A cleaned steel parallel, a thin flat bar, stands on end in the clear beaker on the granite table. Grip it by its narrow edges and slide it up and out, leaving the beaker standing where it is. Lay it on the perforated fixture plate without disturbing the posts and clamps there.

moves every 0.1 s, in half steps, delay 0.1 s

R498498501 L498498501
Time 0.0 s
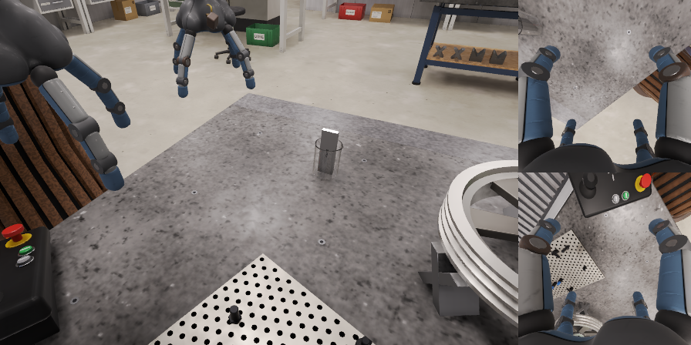C536 R434554339500600500549500587195t500390679i609500679m500609679r391500679e331490319 L470568447500600500451500413195t500610679i610500679m500390679r390500679e419503538

Li503500499r497500499
Li513500495r487500495
Li523500489r477500489
Li529500483r471500483
Li522500484r478500484
Li512500490r488500491
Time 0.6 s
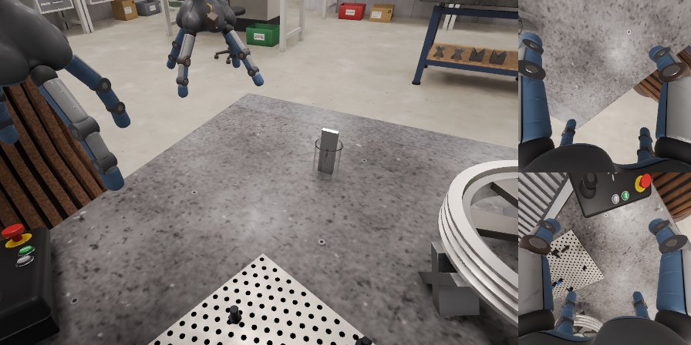C536 R434554339500600500549500587195t500390679i609500679m500609679r391500679e331490319 L470568447500600500451500413195t500610679i637500665m500390679r363500665e419503538

Li505500496r495500496
Li503500497
Lr496500496
Li505500496r498500498
Li503500497
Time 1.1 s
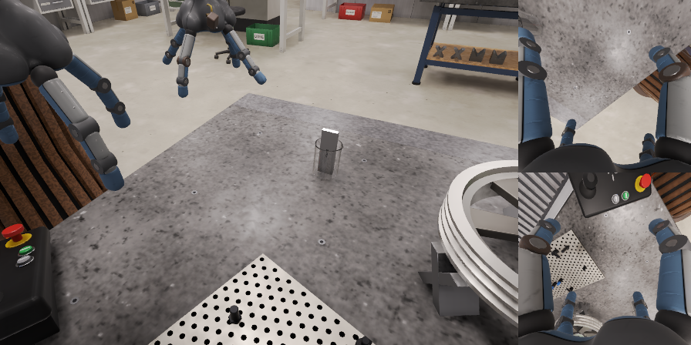C536 R434554339500600500549500587195t500390679i609500679m500609679r391500679e331490319 L470568447500600500451500413195t500610679i639500663m500390679r355500658e419503538

Re504504499 Le505506496
Li505500496
Re505508496 Li503500497e506512498
Re507510495 Le507514497
R498498501e507514495 L498498501i505500496e507518497
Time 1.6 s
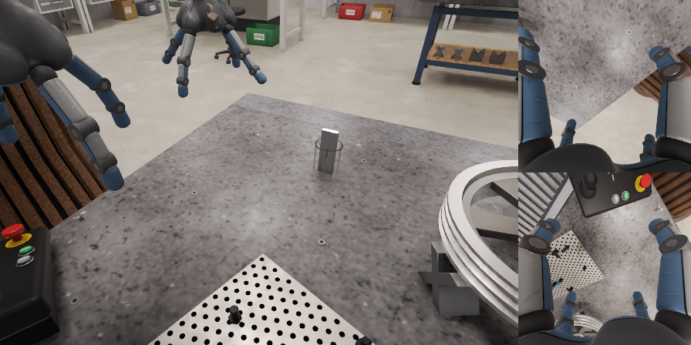C536 R434554339500600500549500587195t500390679i609500679m500609679r391500679e331492319 L470568447500600500451500413195t500610679i640500663m500390679r354500658e419504538

Re508512493 Li504500497e509516496
Re508514493 Le510520498
Re508518493 Li505500496e510522498
Re508520493 Li504500496e511524496
Re510520492 Le511526496
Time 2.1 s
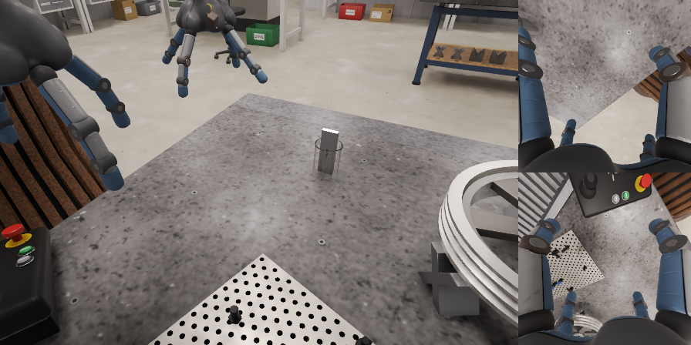C536 R434554339500600500549500587195t500390679i609500679m500609679r391500679e332496317 L470567447500600500451500413195t500610679i643500660m500390679r354500658e421510538

R498496501e510522492 L498498501i503500497e513528495
Re512524491 Li503500497e514528497
Re512524491 Le516530496
Re512524491 Le515532494
Re513524490 Li503500497e515532494
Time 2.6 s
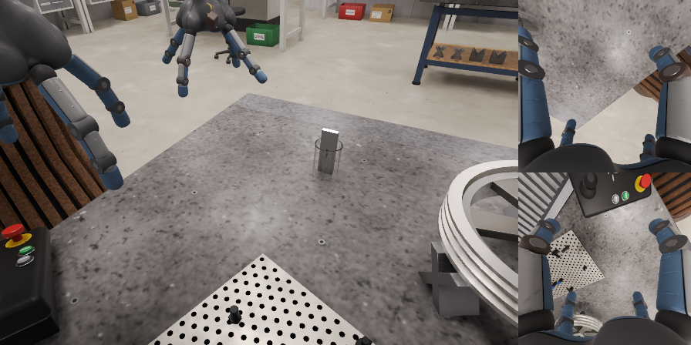C536 R434554339500600500549500587195t500390679i609500679m500609679r391500679e334503315 L470567447500600500451500413195t500610679i642500661m500390679r354500658e423517538

Re513524490 Le517532493
Re513526490 Li503500497e517532493
Re513526490 Li503500497e519532493
Re513526490 L498498501i503500497e519532493
Re515524490 Li506500495e519532493
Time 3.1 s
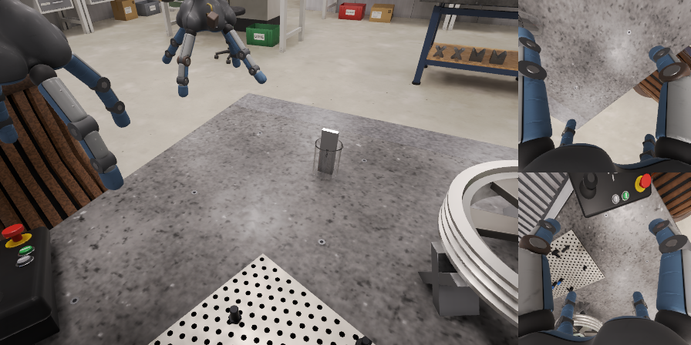C536 R434554339500600500549500587195t500390679i609500679m500609679r391500679e336510313 L470567447500600500451500413195t500610679i640500663m500390679r354500658e427526537

Re515524490 Le524528495
Re515524490 Li505500496e532520500
Re516524491 Li503500497e539512506
Re516524491 Le542506509
Re515522490 Le542504509
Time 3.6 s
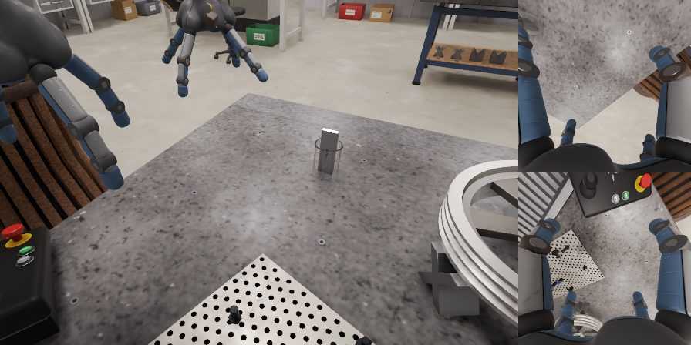C536 R434554339500600500549500587195t500390679i609500679m500609679r391500679e339517310 L470567447500600500451500413195t500610679i645500659m500390679r354500658e433533538

Re514518488 Le540504508
Re515512483 Le537504507
Re513506480 Le537502507
Re513504478 Le536502505
Re513504480 Le534506504
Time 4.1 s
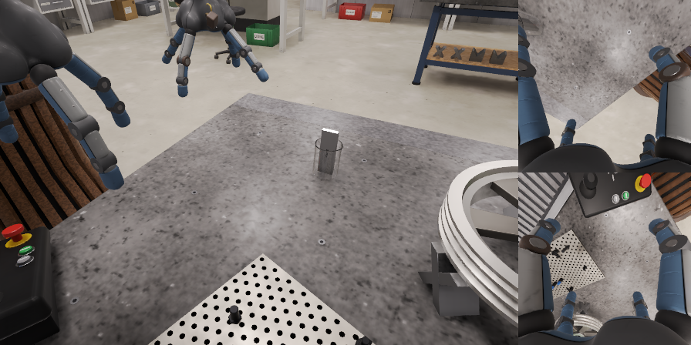C536 R434554339500600500549500587195t500390679i609500679m500609679r391500679e343522306 L470567447500600500451500413195t500610679i646500657m500390679r354500658e444534540

Re512504480 Le533506502
R498500501e512504480 Le530504501
Re512504482 Le529504501
Re511504485 L498500501e528506500
Re511504485 Le527506498
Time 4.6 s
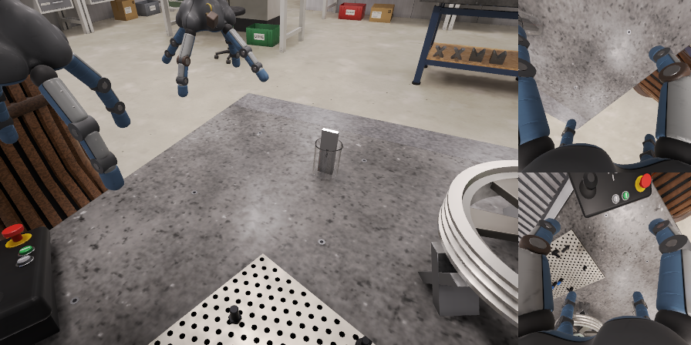C536 R434554339500600500549500587195t500390679i609500679m500609679r391500679e345523301 L470567447500600500451500413195t500610679i646500657m500390679r354500658e452536542

Re512506487 Le525506499
Re513508488 Le525506497
Re511506489 Le521506498
Re507504491 Le518504497
Re506502493 Le514502499
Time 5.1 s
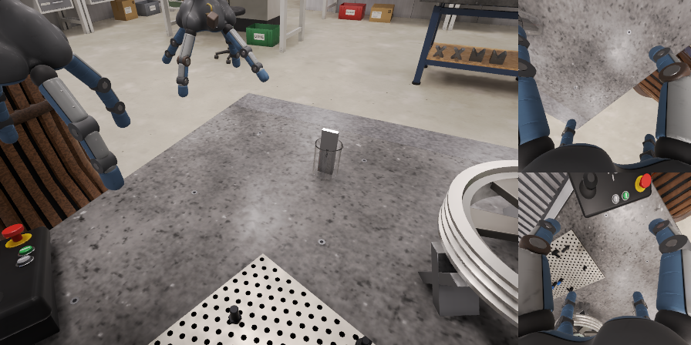C536 R434554339500600500549500587195t500390679i609500679m500609679r391500679e348524297 L470567447500600500451500413195t500610679i646500657m500390679r354500658e458537542

Re507502495 Le512504497
R498500501e507502495 L498500501e512502497
Re505504496 L498502501e510502498
R498500501 Le507502497
hold
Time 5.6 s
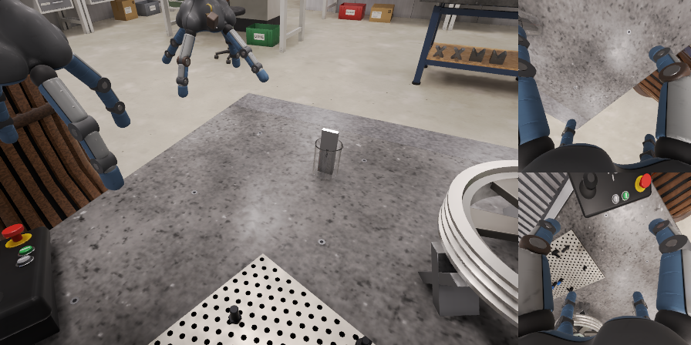C536 R434554339500600500549500587195t500390679i609500679m500609679r391500679e349525295 L470568447500600500451500413195t500610679i646500657m500390679r354500658e461538542

Re504500499 Le506502498
hold
hold
hold
hold
L506502500500504500500t500497500m500503500e505488502
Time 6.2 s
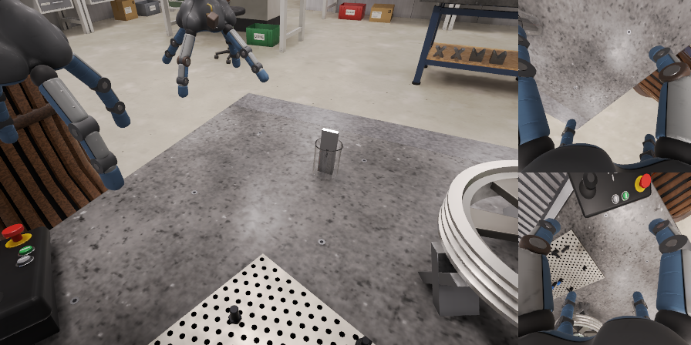C536 R434554339500600500549500587195t500390679i609500679m500609679r391500679e349525295 L470567447500600500451500413195t500610679i646500657m500390679r354500658e462538542

L516504498497512499500t500491500m500508500e510472509
L530506494497520499500t500488500m500512500e515456516
L542508492497526499500t500490500m500511500e519444516
L552510490496530500500t500493500m500511500e521428520
L558512490495534498500t500495500m500511500e520424518
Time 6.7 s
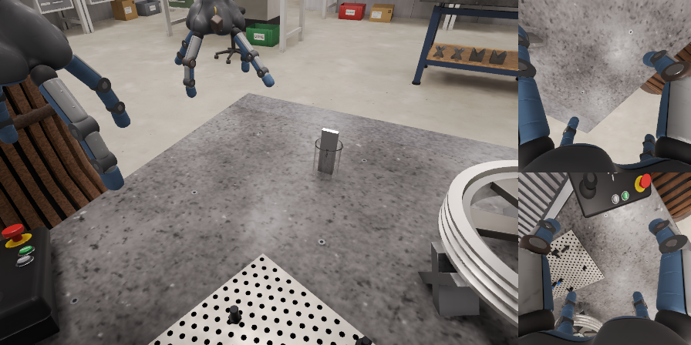C536 R434554339500600500549500587195t500390679i609500679m500609679r391500679e349525295 L477569445500600499439499421175t500597679i646500657m500403679r354500658e465529545

L563510490495536498500t500495500m500511500e515448505
L562512488493538499500t500494500m500511500e509480494
L561512486493538499500t500493500m500511500
L562512488495536498500t500492500m500511500
L562512488495536498500t500492500m500511500
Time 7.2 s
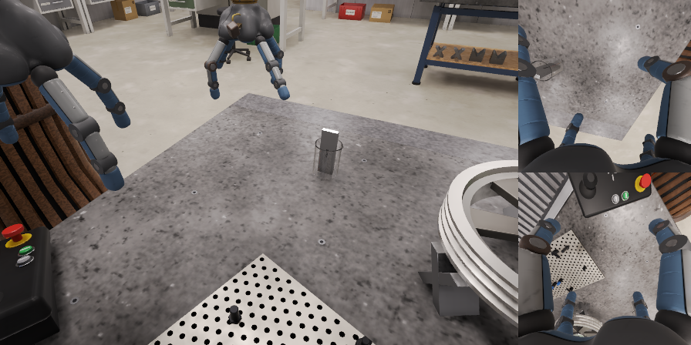C536 R434554339500600500549500587195t500390679i609500679m500609679r391500679e349525295 L494573442499600494416496446149t500588679i646500657m500419679r354500658e469517546

L562512488494536496500t500492500m500512500
L561512486494536496500t500492500m500512500e511492478
L559512487495538498500t500492500m500512500
L559512487495538498500t500492500m500512500
L561514486494536496500t500491500m500512500
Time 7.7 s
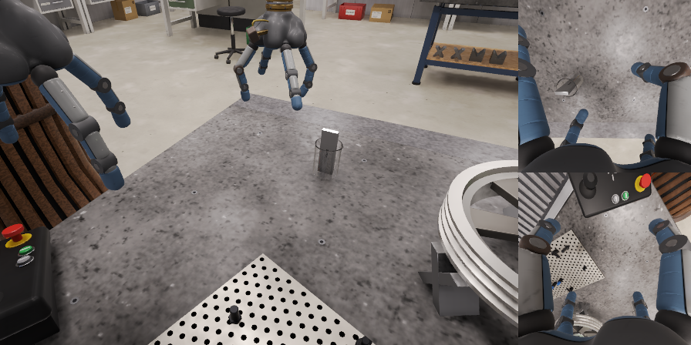C536 R434554339500600500549500587195t500390679i609500679m500609679r391500679e349525295 L512577439497599490402495479118t500575679i646500657m500437679r354500658e472516541

L561514486494536496500t500489500m500513500
L560516489497536497500t500488500m500513500e512510459
L559518487497536497500t500488500m500513500e512508454
L558522488496536495500t500487500m500506500e514500454
L557522486494538496500t500487500m500505500
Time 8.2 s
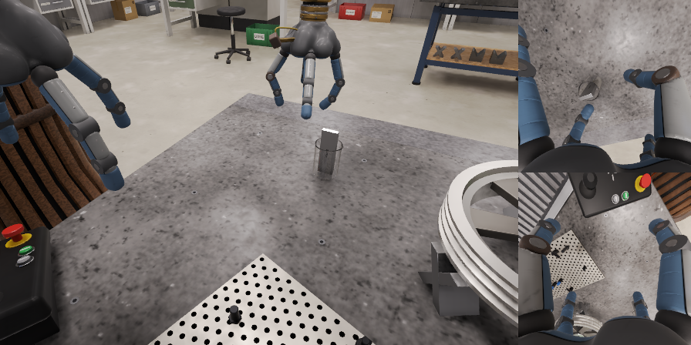C536 R434554339500600500549500587195t500390679i609500679m500609679r391500679e349525295 L529582435494599487401496515082t500558679i646500657m500456679r354500658e475517531

L555524487495536498500t500487500
L547526488497532497500t500497499m500506498
L537528490496528495500t500490496i495500504m500517493r505500504
L523524493499522496500t500496500i501500500m500499500r500500499
L512518497499514498500t500492498i498500502m500507498r502500502
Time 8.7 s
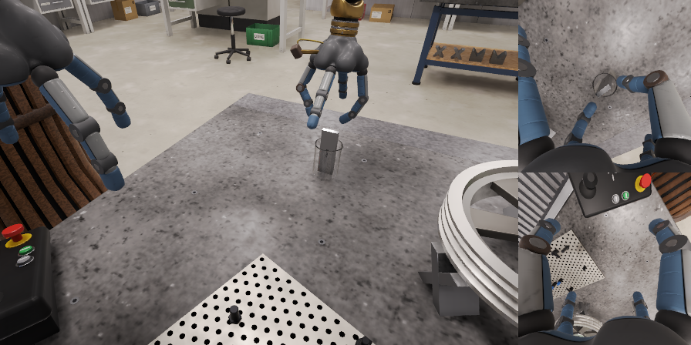C536 R434554339500600500549500587195t500390679i609500679m500609679r391500679e349525295 L543589432491598485411499546056t500542678i645500658m500466677r355500658e478517519

Lt500488496i494500505m500514494r505500504
Lt500501501i501500499m500494502r498500499
L497498499
L497498499499500498500i505500496m500486505
hold
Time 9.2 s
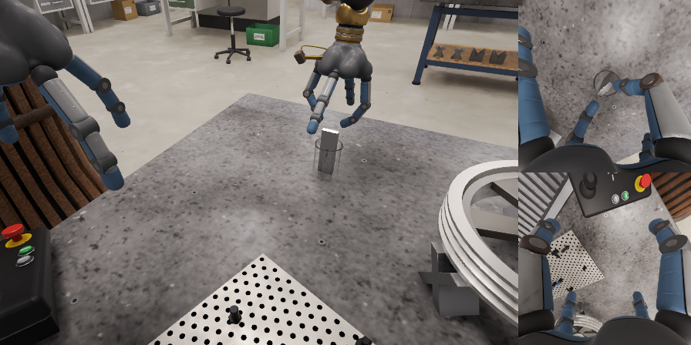C536 R434554339500600500549500587195t500390679i609500679m500609679r391500679e349525295 L545592431491598485414499551050t500536678i644500659m500467677r355500658e478518517

L498498501
hold
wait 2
L496496501
hold
hold
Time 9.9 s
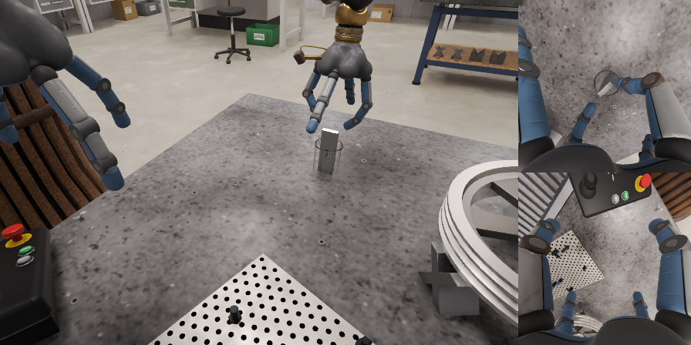C536 R434554339500600500549500587195t500390679i609500679m500609679r391500679e349525295 L545591431491598485414500551057t500538679i646500657m500462679r354500658e478518517

hold
L496504500
L496512500
L497522499
L497528499e501508482
L495532498500498500500
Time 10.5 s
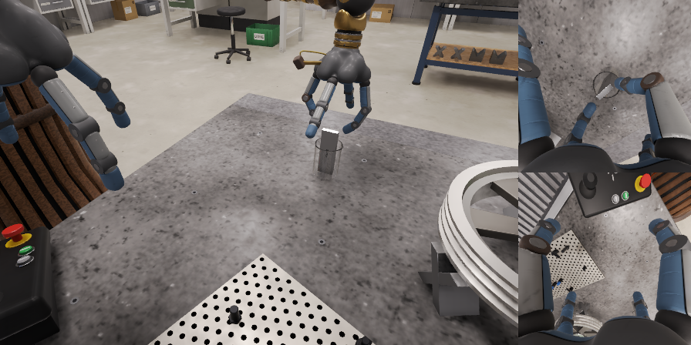C536 R434554339500600500549500587195t500390679i609500679m500609679r391500679e349525295 L545595431491598485414500552057t500538679i646500657m500462679r354500658e477520517

L497530499
L496526500
L496516500t500498500m500502500
L497508499t500492500m500508500
L498504501t500488500m500512500
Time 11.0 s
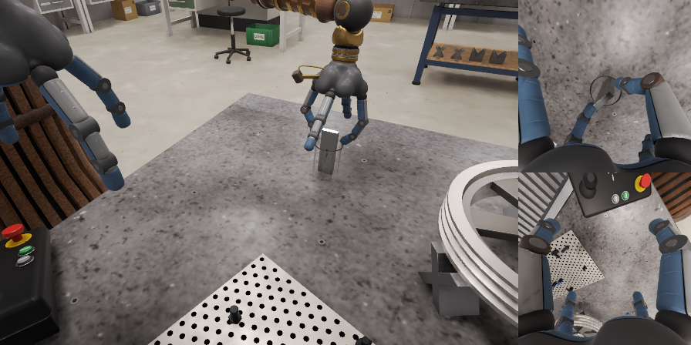C536 R434554339500600500549500587195t500390679i609500679m500609679r391500679e349525295 L544602431491598485414500551055t500537679i646500657m500462679r354500658e477523515

Lt500488500m500512500
Lt500498499m500504498
Lt500491494i497500502m500515492r503500502
Lt500481488i494500505m500528482r506500505
Lt500475485i492500506m500535477r509500507
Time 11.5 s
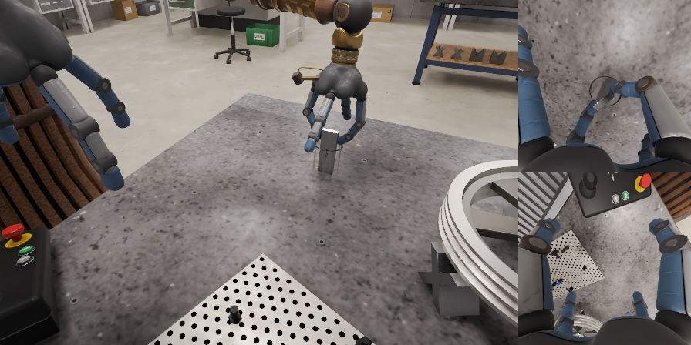C536 R434554339500600500549500587195t500390679i609500679m500609679r391500679e349525295 L544603431491598485414500551037t500528678i644500659m500472678r357500661e476523515

Li492500506m500534478r507500505
Li492500506m500534479r505500503
Li492500505r501500501
Li492500505r499500499
L498492501i492500505
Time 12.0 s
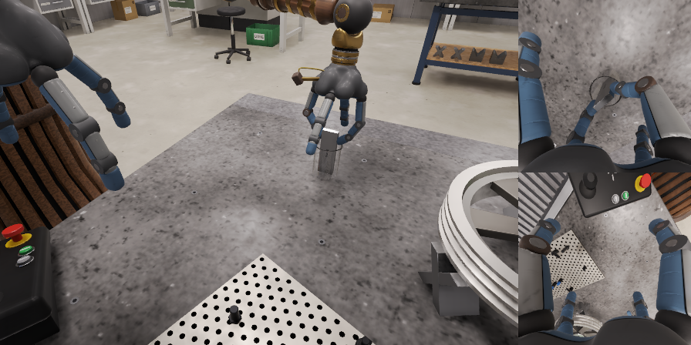C536 R434554339500600500549500587195t500390679i609500679m500609679r391500679e349525295 L544603431491598485414500551035t500527677i632500668m500472677r372500672e476523515

Li492500505
Li492500505r497500498
Li491500504
hold
L498488501i495500502
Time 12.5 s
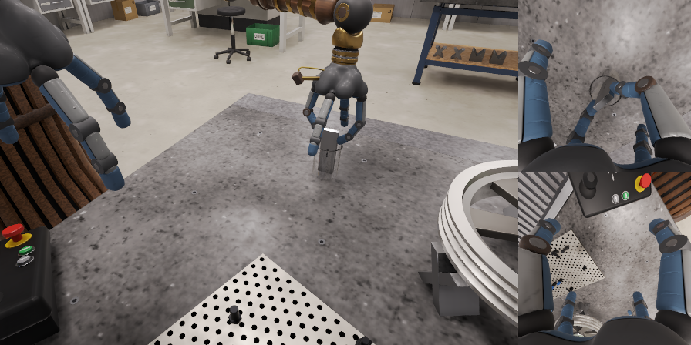C536 R434554339500600500549500587195t500390679i609500679m500609679r391500679e349525295 L544603431491598485414500551035t500527677i619500675m500472677r375500674e476523515

L498480501
L496466501
L496448500
L497432499e511466496
L498422501e512460497
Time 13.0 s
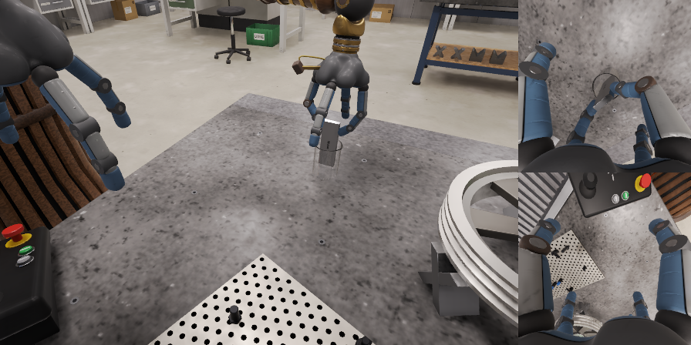C536 R434554339500600500549500587195t500390679i609500679m500609679r391500679e349525295 L544595431491598485414500551035t500527677i616500677m500472677r375500673e477521517

L498420501e511462496
L498426501e509468494
L496438501e508472493
L498450501e507474491
L498468501
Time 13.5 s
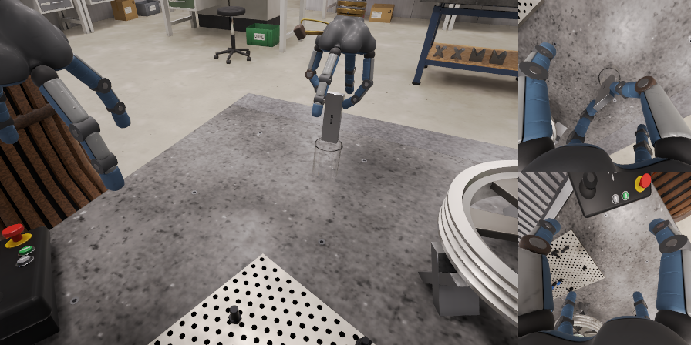C536 R434554339500600500549500587195t500390679i609500679m500609679r391500679e349525295 L544577431491598485414500551035t500527677i616500677m500472677r374500673e479511519

L498484501
hold
hold
hold
hold
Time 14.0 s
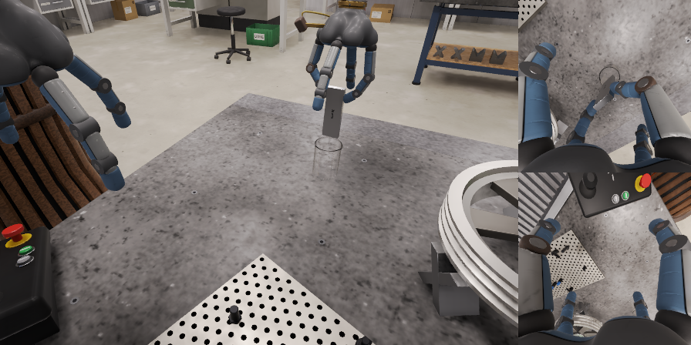C536 R434554339500600500549500587195t500390679i609500679m500609679r391500679e349525295 L545575431491598485414500551035t500527677i616500677m499472677r374500673e479509519

L496498500
hold
Lm502534479
hold
hold
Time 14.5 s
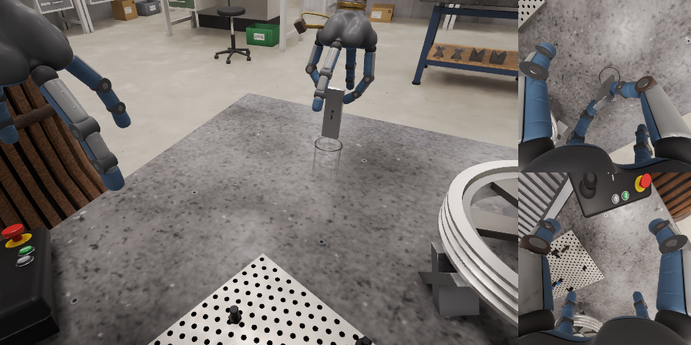C536 R434554339500600500549500587195t500390679i609500679m500609679r391500679e349525295 L544575431491598485414500551035t500527677i616500677m500472677r374500673e479510519

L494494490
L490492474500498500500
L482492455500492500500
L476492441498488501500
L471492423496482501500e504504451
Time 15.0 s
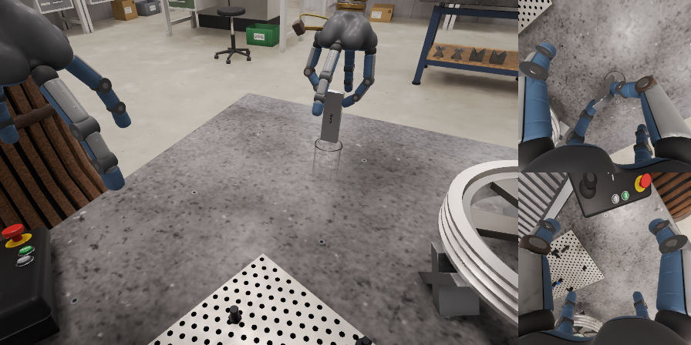C536 R434554339500600500549500587195t500390679i609500679m500609679r391500679e349525295 L542575424491598484412500547035t500527677i616500677m501472677r374500673e480510516

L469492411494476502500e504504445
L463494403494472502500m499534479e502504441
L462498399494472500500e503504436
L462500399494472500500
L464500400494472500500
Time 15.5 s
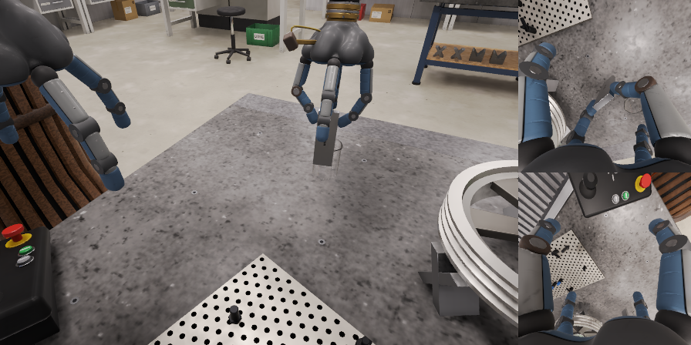C536 R434554339500600500549500587195t500390679i609500679m500609679r391500679e349525295 L534575398494598479403500525035t500527677i616500677m500472677r374500673e481511503

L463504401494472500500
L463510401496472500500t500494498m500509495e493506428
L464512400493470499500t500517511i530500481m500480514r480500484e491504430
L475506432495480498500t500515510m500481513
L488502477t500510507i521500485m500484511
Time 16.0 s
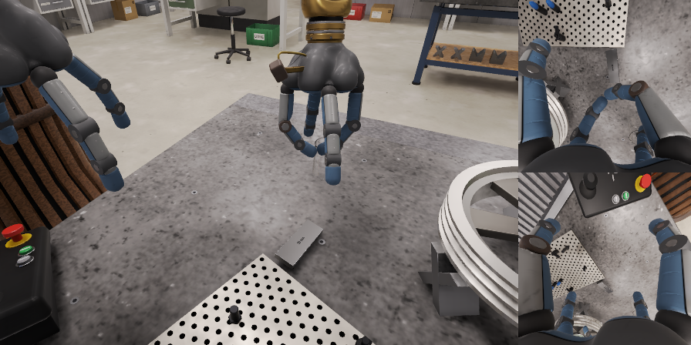C536 R434554339500600500549500587195t500390679i609500679m500609679r391500679e349525295 L525577370500596473400500498010t500518674i632500668m500488672r367500668e480513485

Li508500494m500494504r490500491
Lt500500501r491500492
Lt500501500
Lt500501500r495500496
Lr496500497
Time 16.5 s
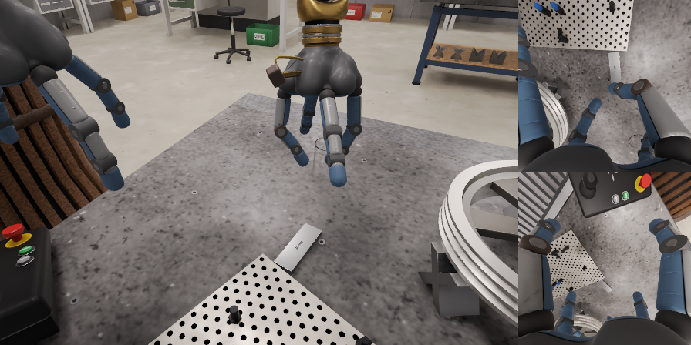C536 R434554339500600500549500587195t500390679i609500679m500609679r391500679e349525295 L525577369501596473400500497027t500523679i646500657m500477679r356500659e479513483

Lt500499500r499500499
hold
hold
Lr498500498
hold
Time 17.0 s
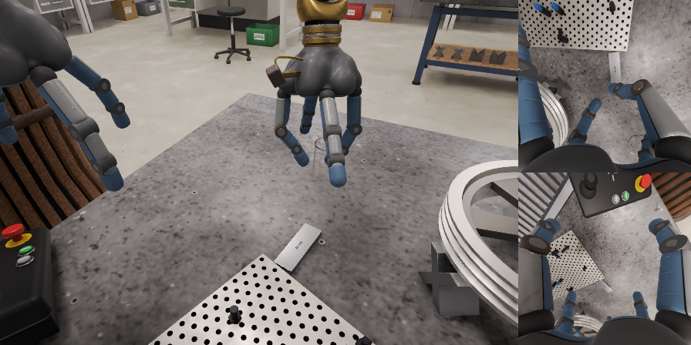C536 R434554339500600500549500587195t500390679i609500679m500609679r391500679e349525295 L525577369501596473400500497026t500522679i646500658m500477679r356500659e479513483

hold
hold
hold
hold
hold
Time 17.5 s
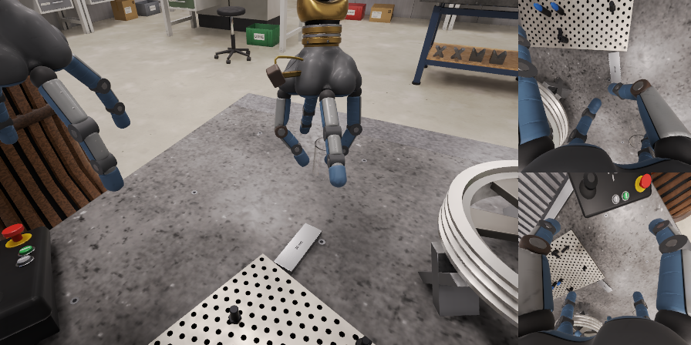C536 R434554339500600500549500587195t500390679i609500679m500609679r391500679e349525295 L525577369501596473400500497026t500522679i646500658m500477679r356500659e479513483

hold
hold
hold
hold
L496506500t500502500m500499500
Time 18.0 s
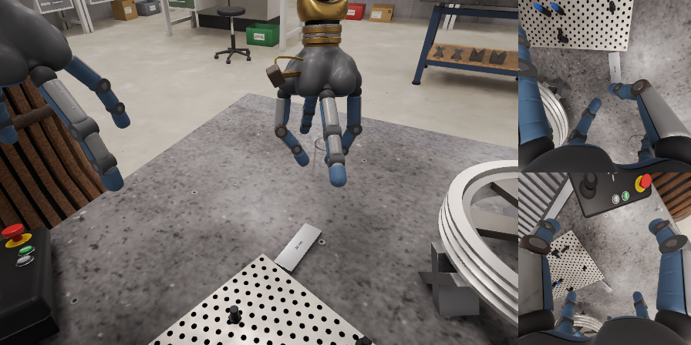C536 R434554339500600500549500587195t500390679i609500679m500609679r391500679e349525295 L525577369501596473400500497026t500522679i646500658m500477679r356500659e479513483

L492518497502502499500t500507500m500493500
L491530493504510499500t500513500m500488500
L490540491506518498500t500512500m500488500
L487548490507524497500
L487554490509528496500
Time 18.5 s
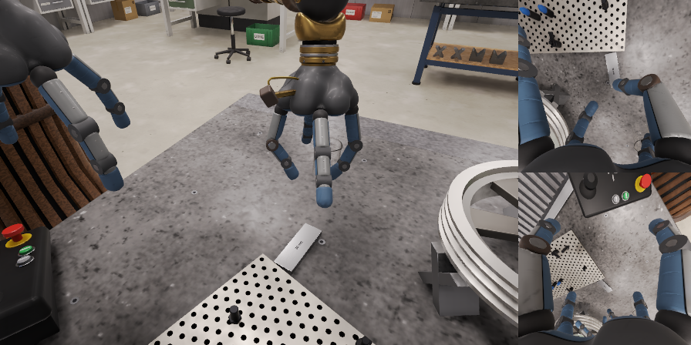C536 R434554339500600500549500587195t500390679i609500679m500609679r391500679e349525295 L523585367499597476400501507050t500535679i646500658m500466679r356500659e478516479

L487560490509532496500e485510446
L488564492511534496500e483508440
L489564494511536496500
L491564493511536496500
L491566495511534496500
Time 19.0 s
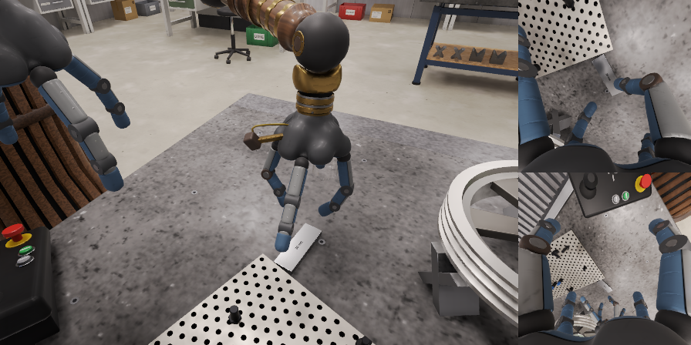C536 R434554339500600500549500587195t500390679i609500679m500609679r391500679e349525295 L520603365496599487408502539054t500537679i646500658m500463679r356500659e474519467

L492566497511532496500
L495570498509524496500
L496572500506514498500
L496562501501506497500
L499548503
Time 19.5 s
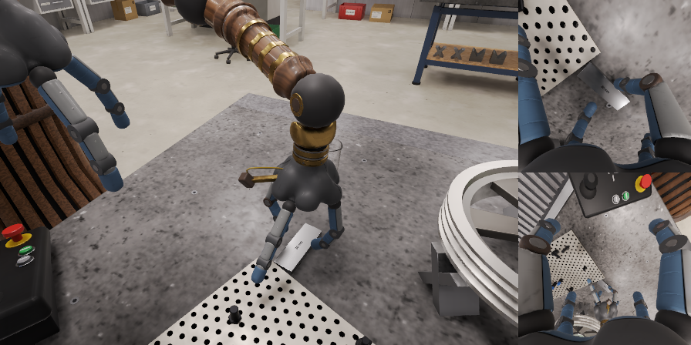C536 R434554338500600500549500587195t500390679i609500679m500609679r391500679e349525295 L519622363496600496419499558054t500537679i646500658m500463679r356500659e466525452

L499532503
L497520503
hold
hold
L497506503500500500500
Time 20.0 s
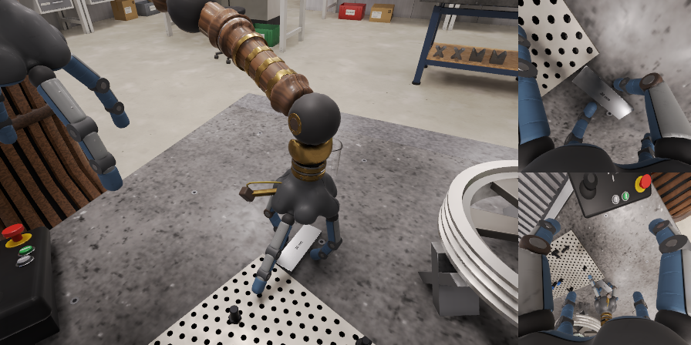C536 R433554339500600500549500587195t500390679i609500679m500609679r391500679e349525295 L519628363497600495419500559054t500537679i646500658m500463679r356500659e463529448

hold
hold
Lt500498500m500502500r498500498
Lt500492500m500508500
Lt500488500m500511500
Lt500498499m500502499
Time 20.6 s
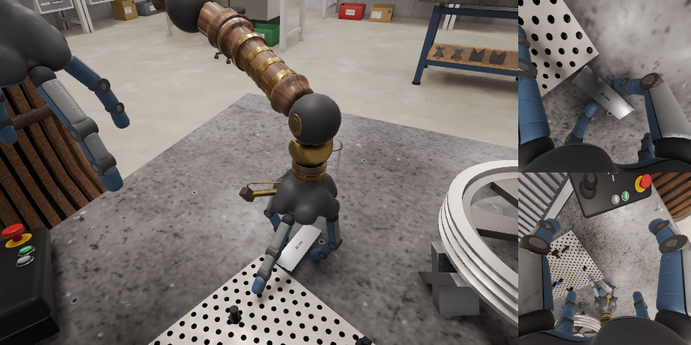C536 R433554339500600500549500587195t500390679i609500679m500609679r391500679e349525295 L519628363497600496419500559051t500536679i646500658m500465679r356500660e462528448

Lt500493497i496500503m500509496r500500499
Lt500490495i493500506m500515493r504500503
Lt500488495i492500506m500516493r507500506
Li492500506r506500505
Lt500490496i492500506r505500503
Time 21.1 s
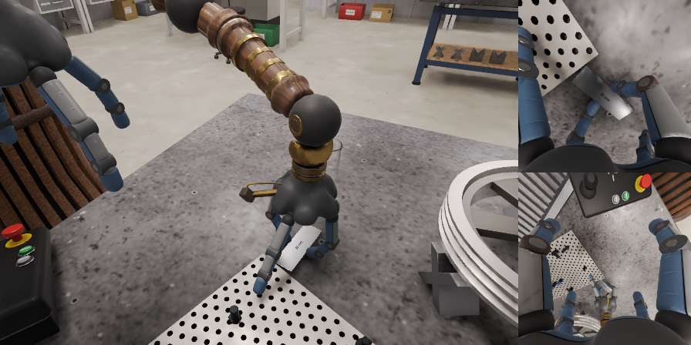C536 R434554339500600500549500587195t500390679i609500679m500609679r391500679e349525295 L519629363496600496419499559037t500529677i640500663m500472677r364500666e462529447

Li492500505r505500503
Li492500505
Li492500505r499500499
Li492500505
Li491500505
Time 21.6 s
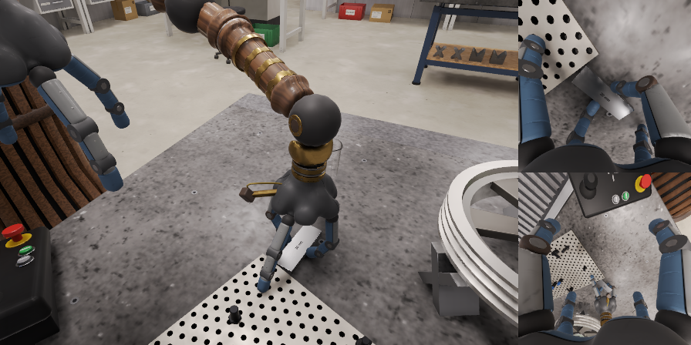C536 R433554339500600500549500587195t500390679i609500679m500609679r391500679e349525295 L519629363496600496419499559037t500529677i628500671m500472677r375500673e462528447

Li492500504
hold
L497502503i493500504
L497500503
L497498503
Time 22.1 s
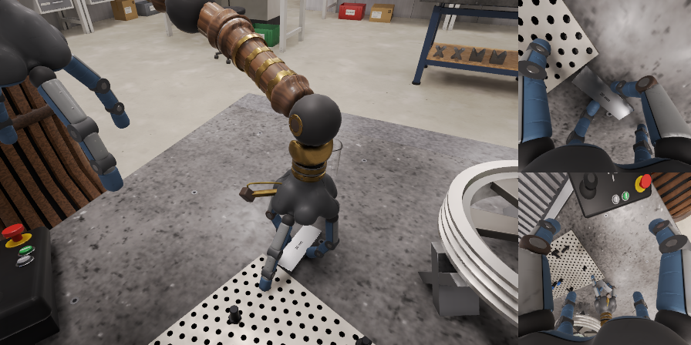C536 R434554339500600500549500587195t500390679i609500679m500609679r391500679e349525295 L519629363496600496419499559037t500529678i623500674m500472677r375500674e462529448

L497492503
L497484503i496500502e502488495
L500476504e506484498
L500464504
L497460503i498500501
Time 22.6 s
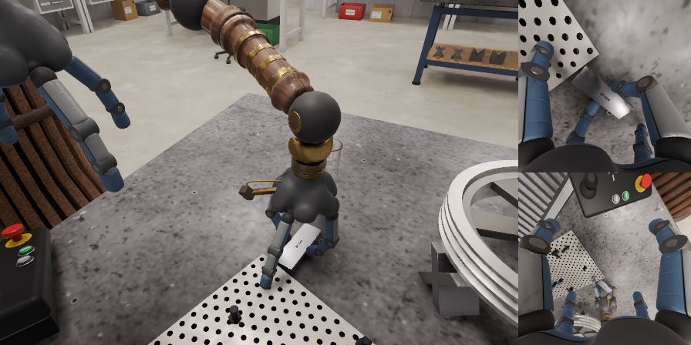C536 R434554338500600500549500587195t500390679i609500679m500609679r391500679e349525295 L519627363497600496419500559037t500529678i619500676m500472677r376500674e464527450

L497456503
L497458503
L499464503
L499472503
L499478503
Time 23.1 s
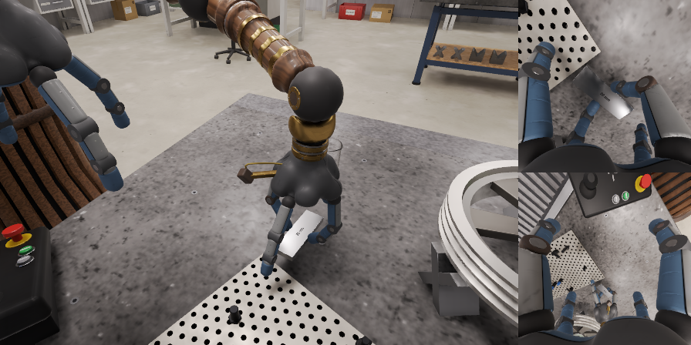C536 R434554339500600500549500587195t500390679i609500679m500609679r391500679e349525295 L519617363497600495419500558037t500529678i617500677m500472677r376500674e468524454

L499484503
L497490503
hold
L498494505
hold
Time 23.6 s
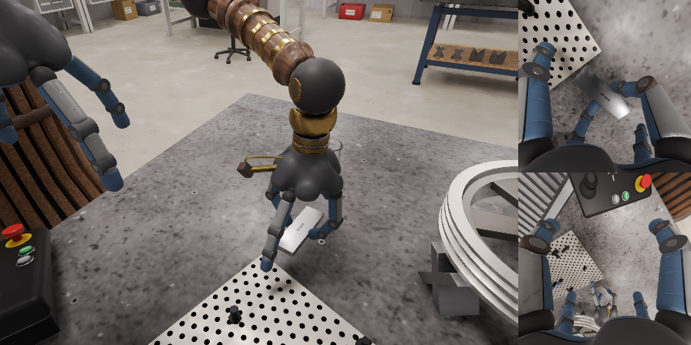C536 R434554339500600500549500587195t500390679i609500679m500609679r391500679e349525295 L519615363497600495419500559037t500529678i617500677m500472677r376500674e468523455

L499494503
L495492498500498500500
L492490490500496500500
L490488485500488500500
L487486484498482501500
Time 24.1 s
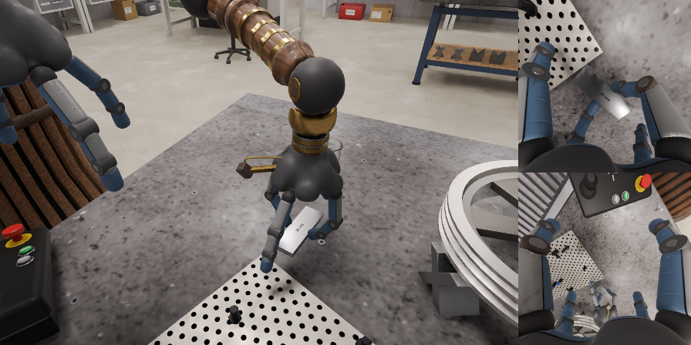C536 R434554339500600500549500587195t500390679i609500679m500609679r391500679e349525295 L519614362497600496418500557037t500529678i617500677m500472677r376500674e468522454

L486486482498476501500
L486488482498470501500
L486488482498466501500e489494478
L486488480497466499500e491494478
L485488478497464499500e490496476
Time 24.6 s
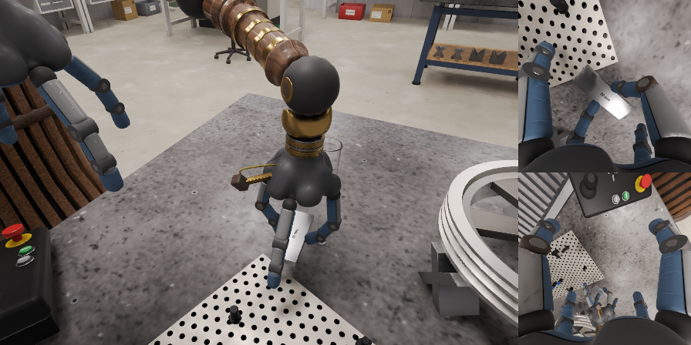C536 R434554339500600500549500587195t500390679i609500679m500609679r391500679e349525295 L516612356497600494406499535037t500529678i617500677m500472677r376500674e466522451

L485490478496464501500e488500475
L487490477496464500500e488500477
L487492477497464499500e486500475
L483494479497464499500e487500473
L483494479497464499500e487500473
